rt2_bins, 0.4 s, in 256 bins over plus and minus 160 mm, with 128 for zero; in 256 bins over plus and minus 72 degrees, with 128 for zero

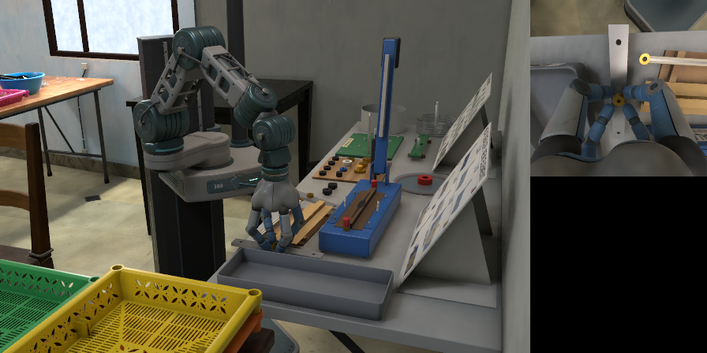R 526 -22 35, 0 0 -100, 10 100 0, 28, tips 0 -24 156, 23 0 156, 0 23 156, -24 0 156. Base. Camera 1571 -578 613, -84 43 -33, 46 89 -2

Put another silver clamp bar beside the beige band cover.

0 129 128 118 128 128 128 234 128 128 128 128 128 128 128 128 128 128 128 128 128 128 128
